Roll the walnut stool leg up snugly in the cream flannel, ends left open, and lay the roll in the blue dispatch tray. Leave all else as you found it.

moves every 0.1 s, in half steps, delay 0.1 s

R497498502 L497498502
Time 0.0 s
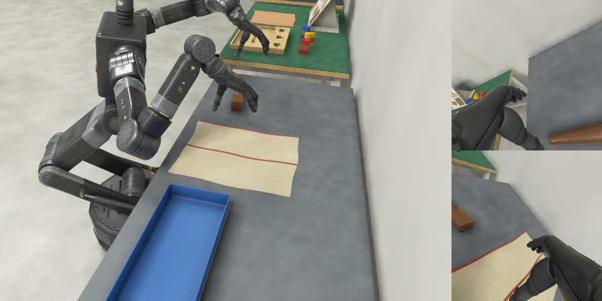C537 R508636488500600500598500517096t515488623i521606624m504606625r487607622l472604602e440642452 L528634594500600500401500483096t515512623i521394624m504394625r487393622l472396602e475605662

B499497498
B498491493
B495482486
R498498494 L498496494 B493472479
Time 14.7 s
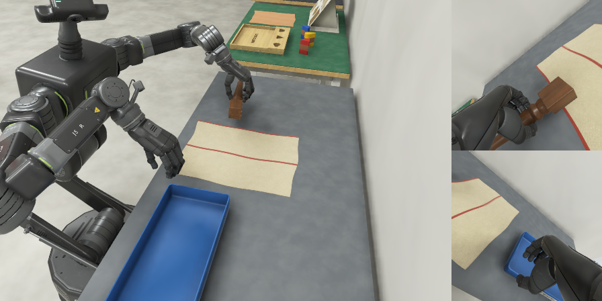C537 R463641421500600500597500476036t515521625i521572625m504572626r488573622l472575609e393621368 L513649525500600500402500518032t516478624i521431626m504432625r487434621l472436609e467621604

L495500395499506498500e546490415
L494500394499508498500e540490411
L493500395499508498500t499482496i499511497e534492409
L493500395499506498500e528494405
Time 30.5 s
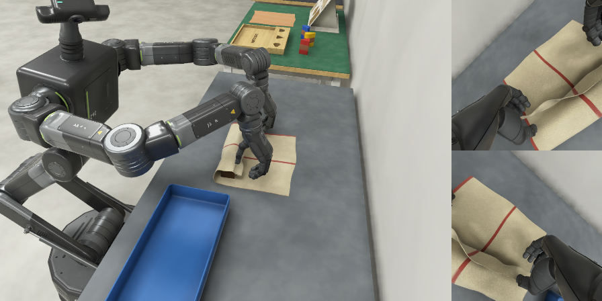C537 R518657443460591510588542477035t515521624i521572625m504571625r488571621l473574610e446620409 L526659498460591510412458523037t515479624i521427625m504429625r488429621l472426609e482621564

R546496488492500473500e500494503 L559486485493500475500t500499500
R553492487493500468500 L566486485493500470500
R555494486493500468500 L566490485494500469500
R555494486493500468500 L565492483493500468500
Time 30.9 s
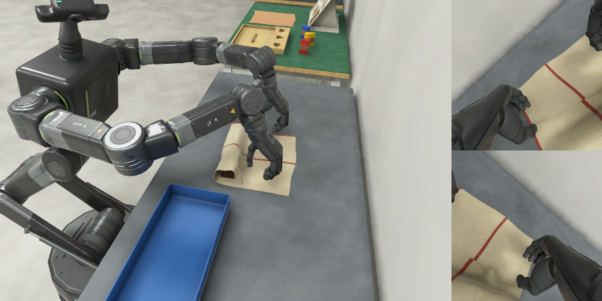C537 R527657441476597506594524475036t515521624i521572625m504572626r487573621l473574610e446619409 L539657495475597507407474525036t515479624i521427625m504427625r487427622l473425609e482619560

R553496487493500470500 L561494484491500469500
R541496491495500476500 L547496489492500473500
R528496494495500484500 L532496493495500481500
R512496496 L515496496497500490500
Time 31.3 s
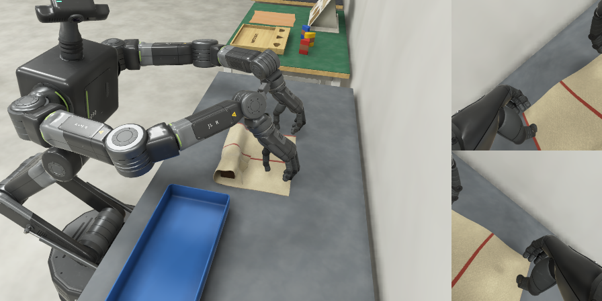C537 R539656438496600501597504474036t515521624i521572625m504572626r487573621l473574610e446620410 L553656491495600501403495526036t515479624i521427625m504427625r488427622l473425609e482621558

R503496498499500496500 L503496498
hold
hold
hold
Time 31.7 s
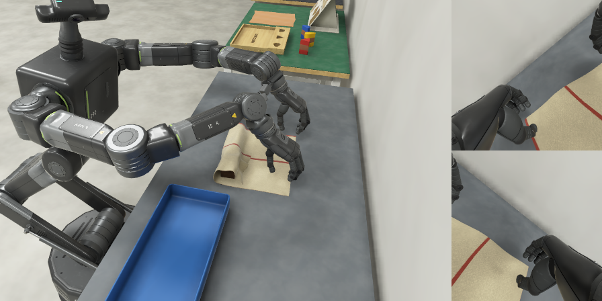C537 R541656437500600500597500475036t515521624i521572625m504572626r487573621l473574610e446621410 L555656490500600500403500526036t515479624i521427625m504427625r488427622l473425609e482621558

hold
hold
R497496502
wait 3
R497502500 L497502502
R497520500500498500500 L494520502499498498500
R496542498 L490542503500496497500
R496550501500498500500 L491550502
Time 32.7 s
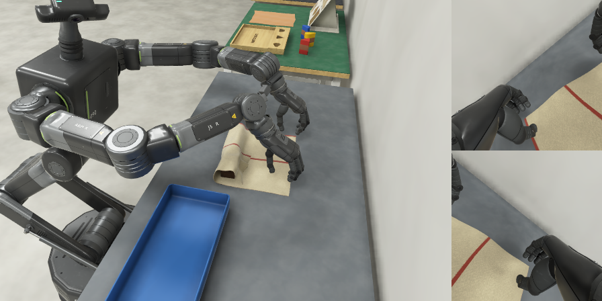C537 R541658437500600500597500475036t515521624i521572625m504572626r487573621l473574610e446622410 L555658491500600500403500525036t515479624i521427625m504427625r488427622l473425609e482622559

R496544501 L494542502
R497524500 L496524501
R497510500 L497510500
L497504500
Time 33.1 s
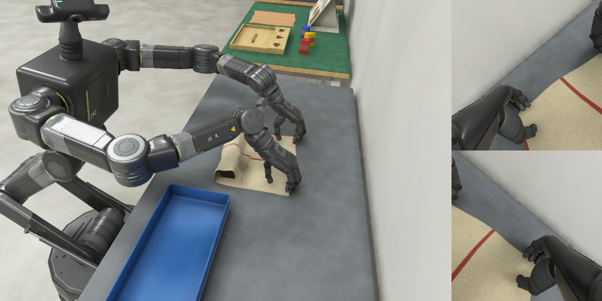C537 R541666437500600500597500476036t515521624i521572625m504572625r487573621l473574610e446626409 L554666491501600500403501524036t515479624i521427625m504427625r488427622l473425609e482627560

hold
Li500501500
R498504501
Lt500501500
Lm500501500
Rt500501500m500501500
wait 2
R496506501t500505500i500495500m500496500r500495500l500497500 L496504501t500496500i500505500m500505500r500505500l500505500
R493508500 L494508502
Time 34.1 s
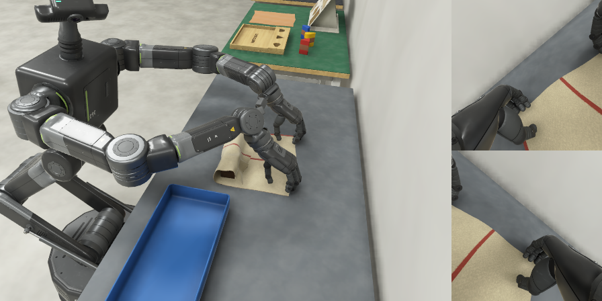C537 R541667437501600500597499476036t515521624i521572625m504572625r487573621l473574610e446627409 L554666491501600500403501524036t515479624i521428625m504428625r488427622l473425609e482627560

R491510502m500496500r500495500l500497500 L492510503m500505500r500505500l500505500
R490510500t500504500i500495500m500496500r500495500l500496500 L490510503t501496500i500504500m500505500r500505500l500505500
R490510500i500495500m500496500r500495500l500496500 L490510503i500504500m500505500r500505500l500505500
R490510500t500503500i500495500m500496500r500495500l500495500 L490510503t500498500i500504500m500505500r500505500l500505500
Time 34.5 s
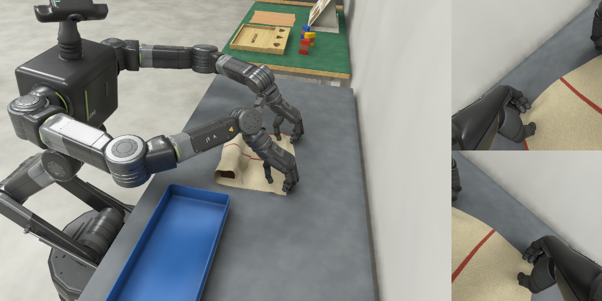C537 R540667438501600500597499476027t515526624i521568625m504568625r487567621l473571610e445627408 L553667491502600500403502524026t515474624i521433625m504434625r488433622l472431609e482627561

R491512502t500503500i500495500m500496500r500495500l500494500 L490512503t500498500i500504500m500505500r500505500l500505500
R490512503i500495500m500496501r500495500l500494500 L490510503t500498500i500504500m500504500r500505500l500505500
R488510501t500503501i500499500m500496501r500495500l500494500 L490510503t500498501i500504500m500504500r500505500l500504500
R488510501t500503501m500495500r500495500l500494500 L490510503t500498501i500504500m500504500r500505500l500505500
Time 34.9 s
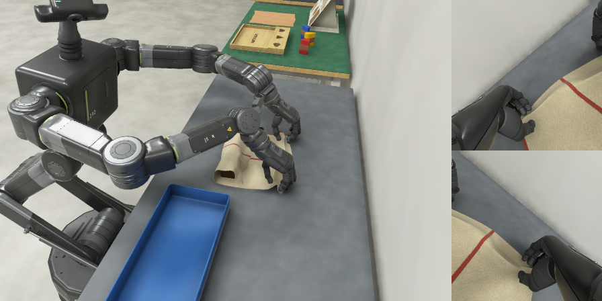C537 R539666438501600500597499476018t515530624i521563626m504563625r487560622l473564610e444627407 L551667491502600500403502524016t515470624i521437625m504440625r488440622l472437609e482628562

R488512501t500503501m500495500r500495500l500494500 L488510504t500498501i500504501m500504501r500505500l500505500
R488512501t500504500m500495500r500495500l500494499 L488512504t500497500i500504500m500504500r500505500l500505500
R490510500t500504500m500495500r500495500l500494499 Lt500497500i500504500m500504500r500505500l500505500
Rt500504500m500495500r500495500l500494500 L494512502t500496500i500505500m500505500r500505500l500505500
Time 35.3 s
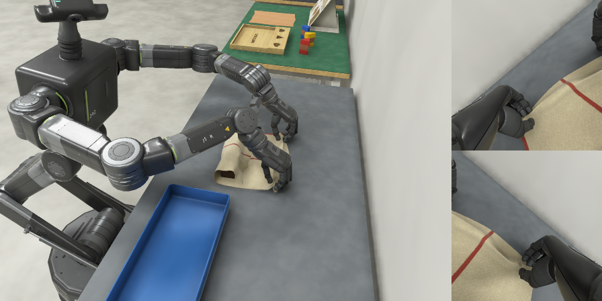C537 R537666438501600500597499476010t515536624i521564626m504557625r487554622l472556610e444627406 L550666491502600500403502524007t515466624i521442626m504445625r487446622l472443609e482628564

Rt500503500m500495500r500495500l500495500 L497510502r500505500l501505500
R497512500t500504500m500495500r500495500l500496500 L497510502t500496500i500504500m500504500r500504500l501505500
Rt500504500m500495500r500497500 Lt500495500i500505499m500505500
Rt500504500m500500499 Lt500494500i500506499
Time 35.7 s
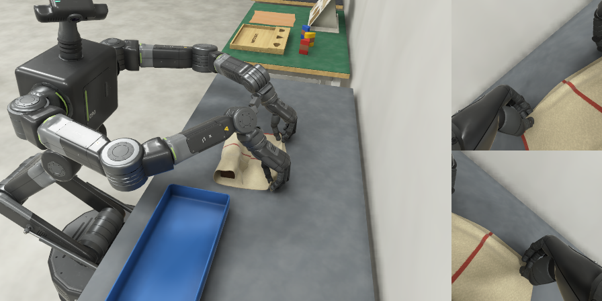C537 R537666438501600500597499476003t515539624i521563625m504552625r487548622l472550609e444627405 L550666492502600500403502524001t515464625i521447626m504449625r487452622l472449609e482628564

Rt500506500m500501500 Lt500499500m500500499
R496512498t501507498i500497499m500497499r500504500l501504500 Lt501493498i500504499m500502499
Rt501512495i500493498m500494498 Lt501486495i499507497m500505498
Rt502517492i500490497m501492497r500503500l500503500 Lt502480493i499510496m500508498
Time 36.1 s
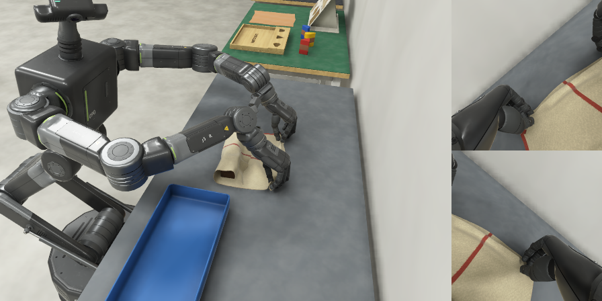C537 R537666438501600500597499476001t515542625i521563625m504553626r487548622l472549609e444627406 L549666492502600500403502524000t515463625i521448626m504450626r487453622l473451609e482628564

Lt502477492i499511496m501508497
hold
R497510500 Lm501506497
hold
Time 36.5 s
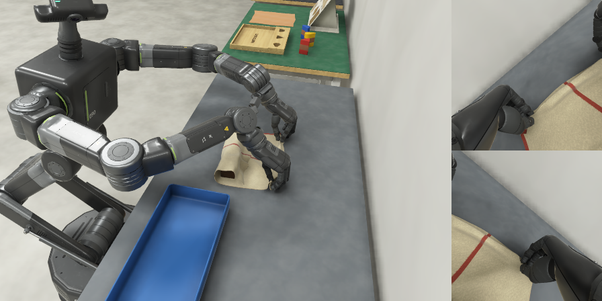C537 R537667438501600500597499476000t516543624i521559624m504552625r487551622l472552609e444627405 L549666492502600500403501524000t515463625i521449626m504451626r487453622l473451609e482628564

R497508500 L497508502
R493492500500500500500 L494494505500500500500
R488474501500500497500 L489476506499500498500
R484448502499500496500 L483448508498500497500m501507497
R478428504498500494500 L478428507498500494500
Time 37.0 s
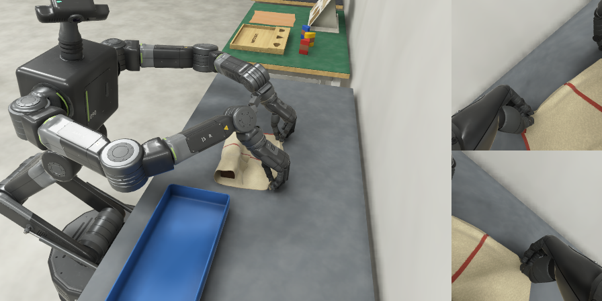C537 R536665438501600500597499476000t518546623i521557624m504552626r487551622l472552609e443627404 L549665492502600500403502524000t514463625i521449626m503451626r487453622l473451609e482627565

R478432504500500493500 L479434506
R485454504 L485454504500500497500
R494478502 L493476500
hold
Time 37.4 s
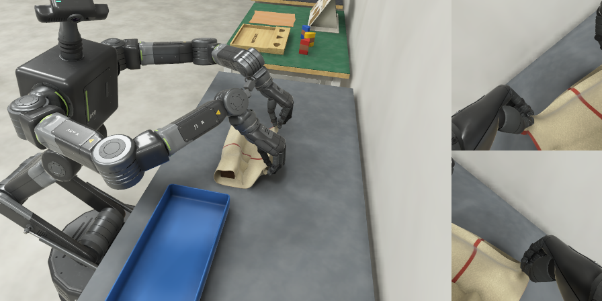C537 R533653439505600499597494476000t518547622i521557624m504551626r487551622l472552609e441622402 L545653493505600499403505524000t514463625i521449626m503451626r487453622l473451609e481622568

hold
hold
R497496500
R490490500499500498500 L490490503499500498500
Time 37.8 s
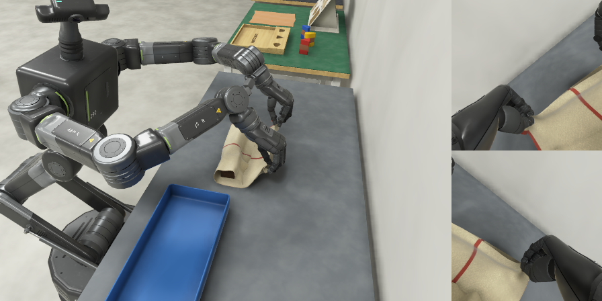C537 R533652439505600499597495476000t518547622i521557624m504551626r487551622l472552609e442622402 L545652493505600499403505524000t514463625i521449626m503451626r487453622l473451609e481622568

R478476504498500497500 L475474507499500496500
R456462511498500494500e484482479 L451460512498500494500e494482535
R433452518500502493500e476478468 L425452517498500491500
R416456522498500491500 L406458522497500490500
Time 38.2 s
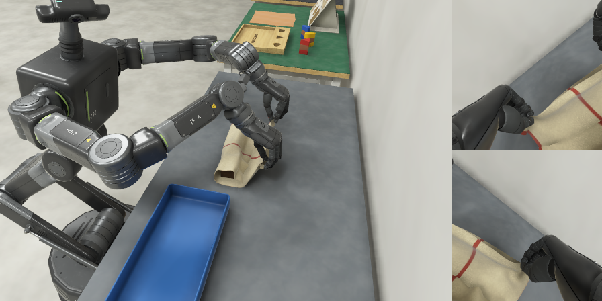C537 R529648440507600498597492476000t518547622i521557624m504551626r487551622l472552609e440620399 L541647494507600498403508524000t514463625i521449626m503451626r487453622l473451609e481620572

R407468523498500491500 L396474522497500490500
R404488523498500491500 L399500522497500490500
R408508525498500491500 L406522519498500491500
R415524524498500491500e475510474 L417538516498500491500e488518534
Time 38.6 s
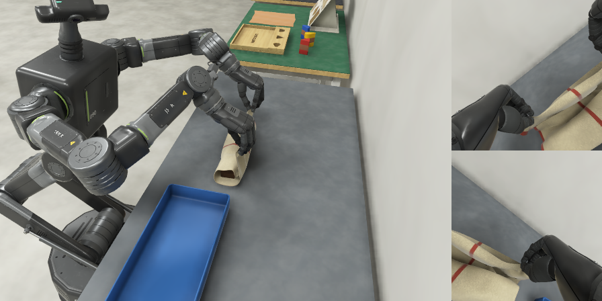C537 R511641445515599497596485476000t518547622i521557624m504551626r487551622l472552609e433618391 L521642499516599496404516524000t514463625i521450626m503451626r487453622l473451609e478619583

R424534523497500492500 L428544515498500494500e489520528
R438538517497500492500 L441546512498500494500e491522522
R451542512498500494500 L454546510499500496500
R464542510 L465546507500500497500
